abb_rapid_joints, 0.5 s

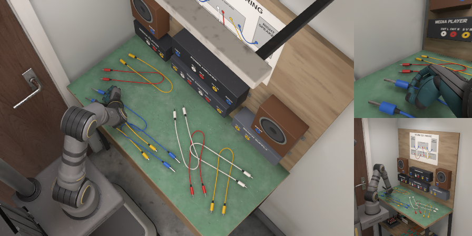R joints -27 29 -4 129 -52 -39 80, 398 285 16, -21 65 -73, 95 31 0, 0, tips 14 31 90, 16 44 92, 5 38 52. Torso joints 538. Base. Camera 93 -473 1593, 26 28 -92, 73 -68 0
MoveAbsJ [-26.8,29.3,-3.6,128.7,-52.2,-39.3,80.3], vmax, fine, tool0;
g_MoveTo 0.0;
Set_thumb [14.0,30.9,90.2];
Set_index [16.3,43.6,91.7];
Set_middle [5.1,37.9,52.3];
Set_torso [538.2];
Set_base [0.0,0.0,0.0];

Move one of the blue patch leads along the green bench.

MoveAbsJ [-27.2,32.9,-3.7,127.9,-48.9,-41.2,76.7], vmax, fine, tool0;
g_MoveTo 0.6;
Set_thumb [14.9,26.4,91.2];
Set_index [15.2,51.2,91.2];
Set_middle [5.1,36.7,58.4];
Set_base [0.0,0.1,0.0];
